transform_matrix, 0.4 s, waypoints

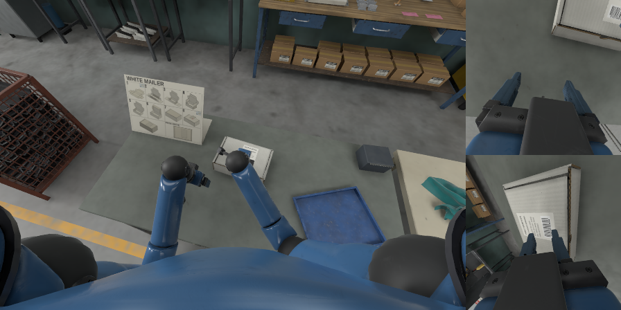R 516 -53 123, 51 -18 -84, -80 27 -54, 34. L 414 147 142, 26 -9 -96, -33 -94 0, 88. Base. Head 0 58. Camera 99 0 841, 53 0 -85, 0 -100 0
right matrix: -0.327 -0.797 0.508 0.516 -0.945 0.274 -0.178 -0.053 0.002 -0.538 -0.843 0.123; gripper: 0.034
left matrix: 0.907 -0.329 0.262 0.414 -0.317 -0.944 -0.089 0.147 0.276 -0.002 -0.961 0.142; gripper: 0.088
base: 0.000 0.000 0.000
head: 0.001 1.013

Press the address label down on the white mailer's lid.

right matrix: -0.334 -0.897 0.291 0.544 -0.943 0.316 -0.108 -0.063 0.005 -0.311 -0.950 0.112; gripper: 0.048
left matrix: 0.908 -0.329 0.258 0.414 -0.317 -0.944 -0.088 0.147 0.272 -0.002 -0.962 0.143
base: 0.000 0.000 0.001
